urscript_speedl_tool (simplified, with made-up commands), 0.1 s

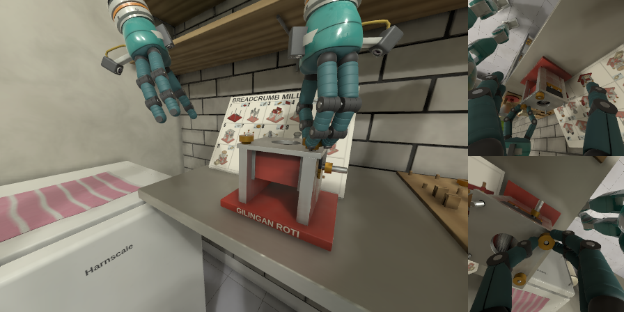R 117 26 226, 0 100 0, -3 0 -100, 18, tips 0 -20 145, 12 14 146, -12 17 147. L -98 -10 304, 42 91 0, -1 0 100, 126, tips 0 75 146, 12 -74 146, -12 -74 147. Base. Head -20 14. Camera 186, 0 24 97, 100 0 0

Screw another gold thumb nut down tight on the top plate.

right: speedl(in_tool([0.001, -0.006, -0.001, 0.02, 0.01, 2.11]), a=5)
right: rq_move(249)
right: set_thumb([0.000, 0.000, 0.000])
right: set_index([0.000, 0.000, 0.000])
right: set_middle([0.000, 0.000, 0.000])
left: speedl(in_tool([0.000, 0.000, 0.000, 0.00, 0.00, 0.00]), a=5)
left: rq_move(0)
left: set_thumb([0.000, 0.000, 0.000])
left: set_index([0.000, 0.000, 0.000])
left: set_middle([0.000, 0.000, 0.000])
set_base([0.000, 0.000, 0.00])
set_head([0.00, 0.00])
